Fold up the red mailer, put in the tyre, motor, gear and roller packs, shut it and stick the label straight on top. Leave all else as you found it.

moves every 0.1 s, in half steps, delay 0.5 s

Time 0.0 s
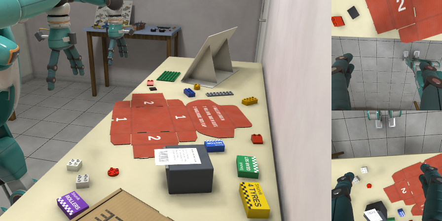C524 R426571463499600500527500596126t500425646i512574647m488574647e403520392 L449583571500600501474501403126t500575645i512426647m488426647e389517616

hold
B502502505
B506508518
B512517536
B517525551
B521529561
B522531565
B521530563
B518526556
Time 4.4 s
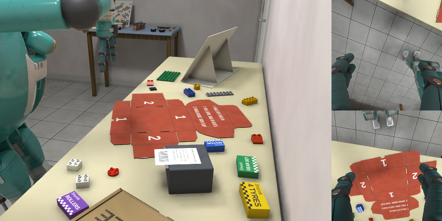C524 R449574509499600499521501598116t500433646i512566647m488566647e448521435 L433583623500600501507501400117t500568646i512434647m488434647e363517646

R521534450498592502500t500507500i500489497m500489497 Lt500494499i500511497m500511497
R521534450498592502500t500507500i500489493m500489493 Lt500493499i500511493m500511493
R519534450500592502500t500508500i500488487m500488487 Lt500492500i500512488m500512488
R519532448500592502500t500509498i500488487m500488487 Lt500491498i500512486m500512486
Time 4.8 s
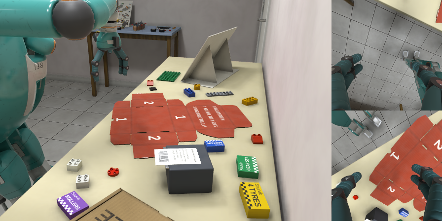C524 R453581498498600499579502562094t500442646i512553647m488553647e446525425 L433583623500600501507501400094t500558646i512447647m488447647e363517646

R519532448500592502500t500509494i500495492m500495492 Lt500491495i500509490m500509490
R521534450500592502500t500509491i500497495m500497495 Lt500491491i500504495m500504495
R521534450502592502500t500510488i500498498m500498498e476508456 Lt500490488i500502498m500502498
R521534450502592502500t500511492i500500499m500500499 Lt500489492
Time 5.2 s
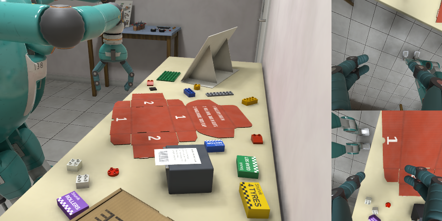C524 R457589487496600501600504498071t500450646i512538640m488538640e442528414 L433583623500600501507501400072t500550645i512461641m488461641e363517646

R517532452500584500500t500509499i500494498m500494498 Lt500492499i500506498m500506498
R511520471500554500500t500499501i500499500m500499500 Lt500502500i500501500m500501500
Rt500499496i500499500m500499500 Lt500501496i500499501m500499501
R500500500t500500495 Lt500500495
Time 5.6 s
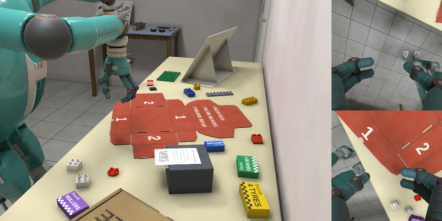C524 R462596476496600504575506435052t500462637i512531631m488531631e437531405 L433583623500600501507501400051t500538637i512470631m488470631e362517646

Rt500501498i500499500m500499500 Lt500499499i500501500m500501500
R502502496500506500500t500501499i500501500m500501500 Lt500499499i500499500m500499500
R508514479500538500500t500501499i500498499m500498499 Lt500498499i500502499m500502499
R515524464502566502500t500505497i500495498m500495498 Lt500494497i500505498m500505498
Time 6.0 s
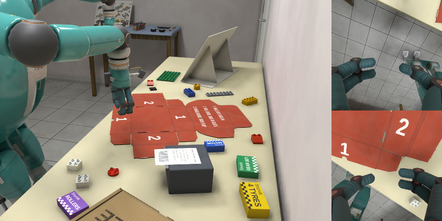C524 R464601470498600506543506410044t500467634i512529630m488529630e433533400 L433583623500600501507501400044t500533633i512472630m488472630e363517646

R511518471502552502500t500508496i500494498m500494498 Lt500494498i500506498m500506498
R505506489t500499500i500502501m500502501 Lt500501500i500498501m500498501
Rt500497501 Lt500503501
hold
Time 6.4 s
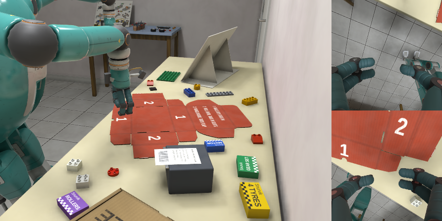C524 R465602468498600506533506406043t500469630i512529630m488529630e433534398 L433583623500600501507501400043t500532630i512471631m488471631e363517646

hold
L502502500i500499500m500499500
L506504501502504498500
L512508501501508494500
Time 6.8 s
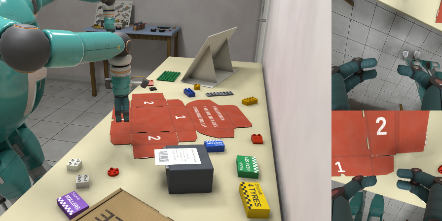C524 R466604464499600507510507401039t500471629i512527630m488527630e430535396 L433583623500600501507501400039t500529629i512473630m488473630e363517646

L518512500503512490500
L524516502505516485500e502500500
L530516501504520483500
L536518501506524479500e500508502
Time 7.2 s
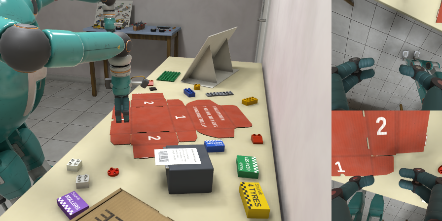C524 R466604464499600507510507401043t500469629i512529631m488529631e431535396 L434583624501600501506501400043t500531630i512471631m488471631e363518646

L542524498508530477500e500508502
R500500500 L546522496510536475500e502506502
L551522491511540471500e502508504
L557514484515544466500e500514500
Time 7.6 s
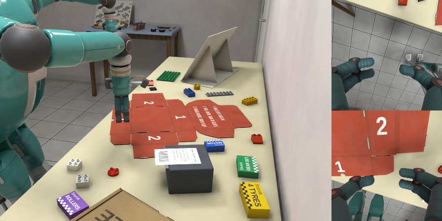C524 R466604464499600507511507401043t500469629i512529631m488529631e430535396 L439586624510599503494504400043t500531630i512471631m488471631e363519646

L560510476517552464500e504516500
L563504470520558460500e506516499
L566496457524562455500e502516502
L561490442526568453500e508520499
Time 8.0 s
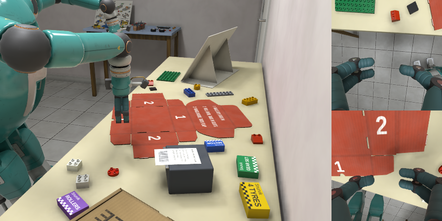C524 R466604464499600507511507401043t500469629i512529631m488529631e431535396 L451591623533594505467516407043t500531630i512471631m488471631e364521647

L557478428529572451500e506520501
L554466416531574445500e512524499
L551454409532574441500e514530499
L551432409536570434500e522526496
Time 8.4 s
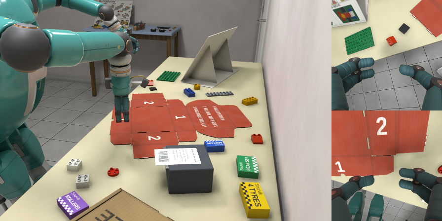C524 R466604464499600507511507401043t500469629i512529631m488529631e430535396 L465591614560580498439544434043t500531630i512471631m488471631e365525647

L543424405537566430500e524532496
L528422397539566430500e527534493
L509428389541566428500e531534491
L491436384543568426500
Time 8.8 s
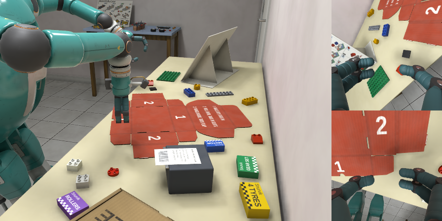C524 R466604464499600507511507401043t500469629i512529631m488529631e430535396 L476584598579557477439576477043t500531630i512471631m488471631e367531647

L472452382545568425500
L457464386547566423500
L441482389547568423500
L432500398549568425500e543522484
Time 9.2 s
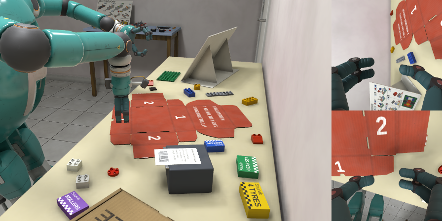C524 R466604464499600507511507401043t500469629i512529631m488529631e430534396 L482567575582524448487596524043t500531630i512471631m488471631e374537645

L427518411549568425500e544522482
L424536423547568427500e544518480
L428548439548566431500e544514478
L433562456548564433500e544512476
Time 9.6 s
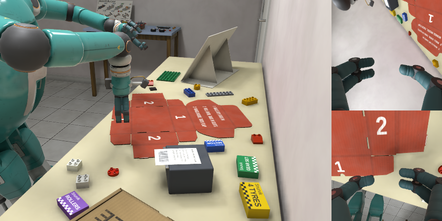C524 R466604464499600507511507401043t500469629i512529631m488529631e430534396 L473559549555508417555571544043t500531630i512471631m488471631e382543642

L443574471546564435500e544510476
L454574486546562439500e544504474
L466574501547560443500e544502474
L479572512545558447500e542500474
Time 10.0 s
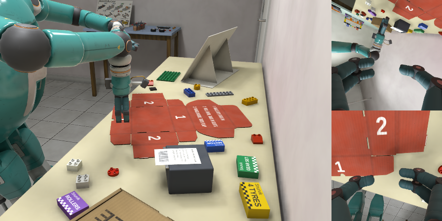C524 R466604464499600507511507401043t500469629i512529631m488529631e430534396 L456566532516522404597515519043t500531630i512471631m488471631e391547638

L492570521544554454500e542500474
L503560528544550458500e538498474
L509554533542548460500e536498474
L520542536541544464500e532496475
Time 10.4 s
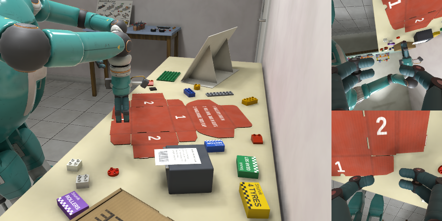C524 R466604464499600507511507401043t500469629i512529631m488529631e430534396 L445583529489553416591471470043t500531630i512471631m488471631e400549632

L524536536539538468500e530496475
L528526536536534472500e526494477
L527520534534530477500e524496480
L527512532530526479500e520494482
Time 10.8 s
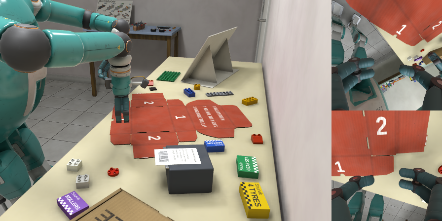C524 R466604464499600507511507401043t500469629i512529631m488529631e430535396 L445598536484583447555463425043t500531630i512471631m488471631e408549627

L525508526527522483500e519496484
L522504522523518486500e515496487
L520502518517514488500e511498489
L515498515513510491500e509496491
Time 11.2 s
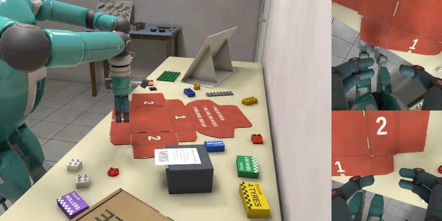C524 R466604464499600507511507401043t500469629i512529631m488529631e430535396 L451603544490595471530475408043t500531630i512471631m488471631e414548622

L509500509510506495500e507498493
L504500504506504497500
hold
hold
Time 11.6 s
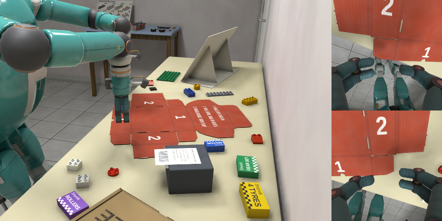C524 R466604464499600507511507401043t500469629i512529631m488529631e430535396 L456604550499599489513489401043t500531630i512471631m488471631e417548619

R500506500 L500506502
R500540498 L502538504
R500574498 L503574508
R500592500e501542512 L503592508
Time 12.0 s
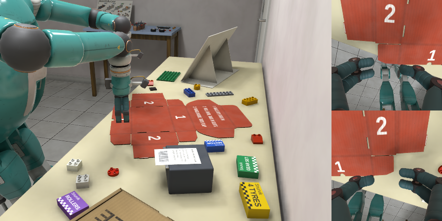C524 R466604464499600507511507401043t500469629i512529631m488529631e430535396 L457604551501600493510493401043t500531630i512471631m488471631e418547618

R502586500498500498500 L503588508500500498500
R500566502 L502566504
R498542502 L500542498
R500520502 L500518498
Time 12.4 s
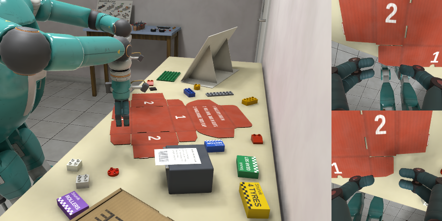C524 R466612464499600507511507401043t500469629i512529631m488529631e430539397 L457613552500600493511493401043t500531630i512471631m488471631e417551618

L500508498
hold
hold
R497506512 L501506486
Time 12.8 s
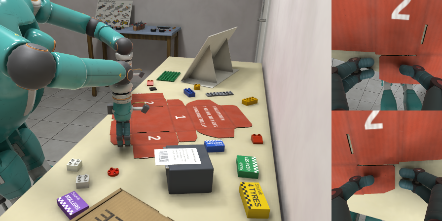C524 R466627464499600506511506401043t500469629i512529631m488529630e431546399 L458627552501600493510493401043t500531630i512471630m488471631e415558617

R496508522i500501501m500501501 L502506476
R496508524 L502506476
R498506518t500499501 L500506484i500499502m500500502
R497504514m500499502 L501504486i500501502
R499502510506500501500i500497501 L501500490496500500500
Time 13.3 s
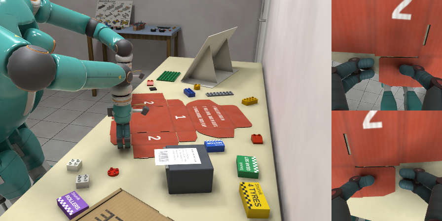C524 R466627465500600506510506401043t500470629i512529630m488529630e431546400 L458627552501600494510494401043t500531630i512471630m488471630e415558616

R499494508518500502500i500496501m500496501 L499492492484500500500
R495484509526500503500i500495501m500495501 L497484494472500497500i500504501m500504501
R479484512522500502500i500494500m500494501 L486484497478502496500i500506500m500506500
R463490516512502501500i500493499m500493499 L470490501488504499500
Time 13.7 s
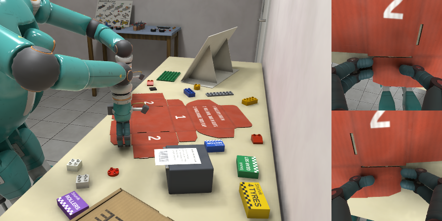C524 R466627467500600505510505401046t500470629i512533630m488533630e432547402 L458627549501600494511494401046t500531630i512468630m488468630e417558614

R455494516508502499500i500492498m500492498 L464492501i500508498m500508498
R453494517506502499500i500491498m500491498e491494487 L464494501494504501500
R454494519506502501500i500490497m500491497 L464494501494504499500i500509497m500509497
R456492518506502501500m500490498 L466494501492504499500i500509497m500510497
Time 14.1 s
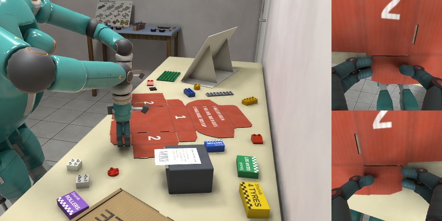C524 R465625468498599516510516402048t500469630i512534632m488534632e428547397 L458625549502599483511483402047t500531630i512466632m488466632e412558619

R471486515514502503500i500490497m500490497 L478486496486502499500i500510497m500510497
R487478513520500502500i500489496m500489496 L489476491480500500500i500510497m500510497
R496466518520500502500 L496466482480500500500i500510496m500511496
R495458527514500501500i500489496 L499458474486502499500i500511496
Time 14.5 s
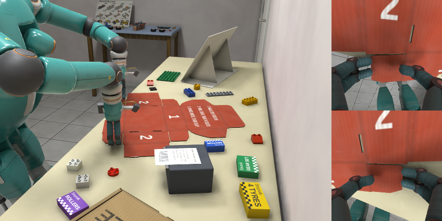C524 R456624470499598520508520402047t500469630i512533633m488533632e426546393 L451624551502598480508480402047t500531630i512467633m488467633e407557624

R494456543502498500500m500489497 L500458458498502500500
R493462555492498501500 L501462446508502501500m500509498
R492474561m500492500 L500474440m500507500
R492486561i500497501m500496502 L500486440i500503502m500503502
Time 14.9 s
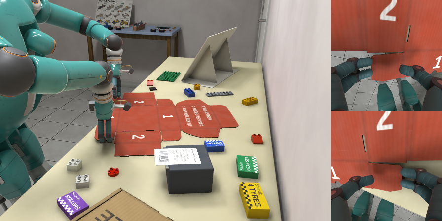C524 R452620470499596528506528404046t500469630i512532631m488532631e422544389 L447620552503596471507471405046t500531630i512468631m488468631e402555629

R492494559508500501500i500501503m500501504 L500492442492500501500i500499504m500499504
R491498557516500502500i500505504m500505505e510516519 L501498444484500500500i500495505m500495505
R493506551526500501500i500507505m500508506e496522504 L501506450476500498500i500493505m500493505
R494512545532500503500i500508504m500509505 L502512456468500499500i500491504m500492504
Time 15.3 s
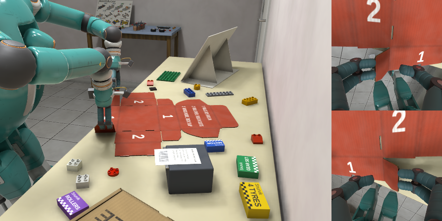C524 R452611478499596527507527404037t500469630i512523626m488523626e428542394 L448611545503596473506472404037t500531630i512477626m488477626e410553624

R496516537536500502500m500509504 L501516464464498499500i500492503m500493502
R499514528534500503500i500504500m500507501 L501514472466498497500i500494501m500496500
R494528517522502502500 L496528480478500496500i500497500m500497499
R489536511 L491536487m500499499
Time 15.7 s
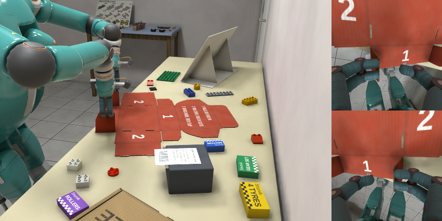C524 R450609490497594534507534406035t500469630i512522629m488520628e431546399 L448609532503594465506465406035t500531630i512479629m488479629e413557619

R490536505502500500500 L493534493498500500500i500499499
R496528502m500501500 L498528498
R500522500 L500522498
R500508500m500500499 L500510500
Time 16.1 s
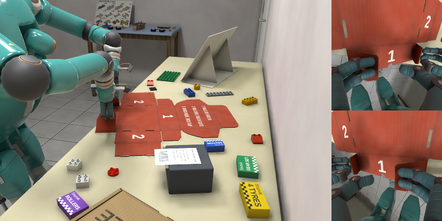C524 R450612498496583555506555417043t500469630i512529631m488530632e426553396 L448612525504583444506444417043t500531630i512470632m488471631e406565621

R502466500494500499500 L500468502506500501500
R505426493488500499500 L505424508512500501500
R520414478478500498500 L516414525522500502500
R535434462470500499500m500499500e533428513 L528434543530500503500i500501500
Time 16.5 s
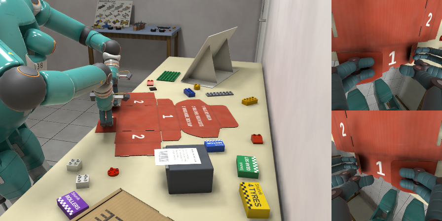C524 R448619499496582557506557418044t500469630i512529631m488531632e425557397 L447619523504582443506443418043t500531630i512470630m488471631e405569619

R560464458470500499500 L553466551528500503500
R582494458476500498500 L575494553524500502500
R592508459480500500500m500499500 L585508552520500502500
R595510461482500500500 L587510552518500500500
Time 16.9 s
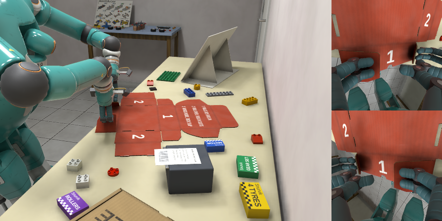C524 R449609497497586552506552415044t500469630i512530631m488531631e428549397 L448609525504585448506448415044t500531630i512469630m488471631e410561620

R593510463482500498500 L587512552518500500500
R593512461480500498500 L587512552520500500500
R595512461480500498500 L587510552520500500500
R593512461482500498500 L585512552518500500500
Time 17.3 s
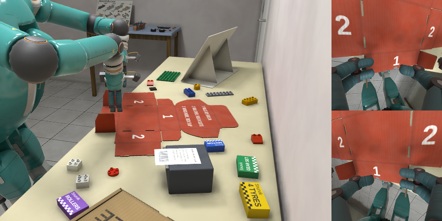C524 R463603488498594533506533406044t500469630i512530631m488530631e434541402 L461604536503594466507466406043t500531630i512470630m488471631e418552617

R595512461482500496500 L588512554518500500500
R587512463482500496500 L583512550518500500500
R554508477 L551506531512500499500
R519502490496502498500
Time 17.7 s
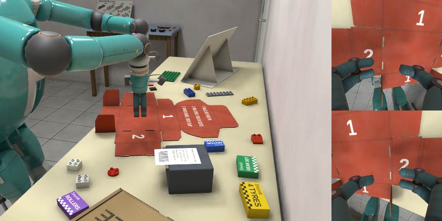C524 R484606479498598520507520402044t500469630i512530631m488530631e439540411 L480606548501598480507480402043t500531630i512470630m488471631e425548609

hold
hold
R502534502e501510510 L502534500
R506568501e500526520 L504566500
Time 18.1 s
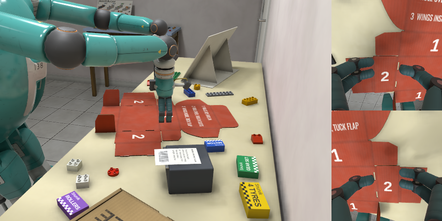C524 R503608471499600507507508401044t500469630i512530631m488530631e444540423 L497608559500600492507492401043t500531630i512470630m488471631e432545598

R506580501 L502582500
R504572502 L500574502
R500554504 L500554498
R501534506 L499534492
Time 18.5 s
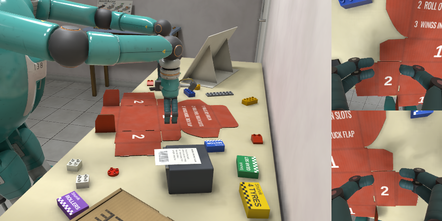C524 R503608470500600507506507400044t500469630i512530631m488530631e444540423 L498608560501600493507493400043t500531630i512470630m488471631e432546598

R499516514 L501516486
R498508520 L500508480
R498506522 L500506478
R498506516 L500506484
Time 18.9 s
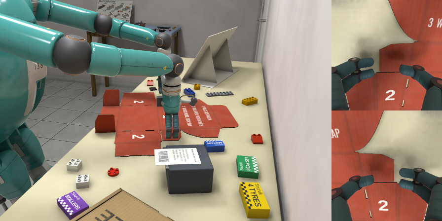C524 R504624471499600507506507400044t500469630i512530631m488530631e444548428 L498625560500600493507493400043t500531630i512470630m488471631e431553594

R497504514 L501504486i500502501
R499500512504500502500m500497501 L501500488496500500500m500503501
R499492510516500502500t500503499i500498500m500498500 L501490490484500500500i500504501m500504501
R499480508528498501500t500505498i500496499m500496499 L501480492472502499500m500505501
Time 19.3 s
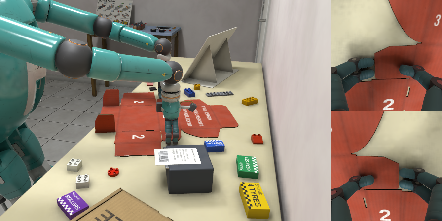C524 R504627473500600506506506400044t500469630i512530630m488530630e444549431 L498627557501600493507493400044t500531630i512470630m488470630e432553591

R499470508534498501500t500504499 L501470492466502497500i500506500m500506500
R499462508534500503500 L501462490466500497500i500507499m500507499
R498456516526500501500t500497501i500495499m500495499 L500456484474500497500i500508498m500508498
R496456524514500501500i500494499m500494499 L500454476i500509498m500509498
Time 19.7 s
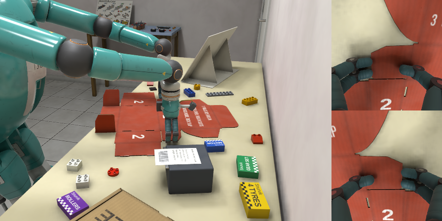C524 R504626474499600510506510401047t500469630i512533631m488534631e444549430 L499626556501599490507490401047t500531630i512467631m488467631e432553592

R496456539500498500500i500493499m500493499 L500456460498502500500i500509498m500509498
R495460551492498501500i500492499m500492499e519470526 L501460448508502501500i500509498m500509498
R494472561494500501500t500499500m500492499e517476534 L502472438i500507498
R494484563i500494500m500493500 L502486438i500505499
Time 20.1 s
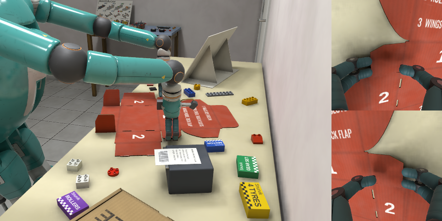C524 R504619475499595530506530405044t500473629i512534631m488534631e441549422 L499619555503595470507469405047t500531630i512467632m488467632e428554600

R494496561508498501500m500496502 L502496440492500501500i500501501m500501501
R493504557516498502500i500500502 L501500444484500502500i500498502m500498502
R495510553526500503500i500503503m500502503 L501506450474500501500i500496503m500495503
R496514547532500503500i500505504m500505504 L504510455468500497500i500494503m500494503
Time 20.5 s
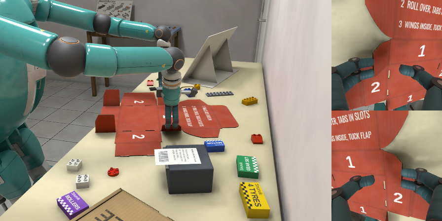C524 R504610481499596527506527404043t500470629i512530629m488530629e444543425 L499610549503596473506473404040t500531630i512473629m488474629e431549596

R498516536536500502500i500505502m500506503 L504512463463500496500i500495502m500495502
R497516528534500501500i500503500m500505502 L501516472466500497500i500496501m500496501
R498528518522502500500i500502499m500504501 L500528482478498500500i500497501m500498500
R499536512 L501536486i500497500
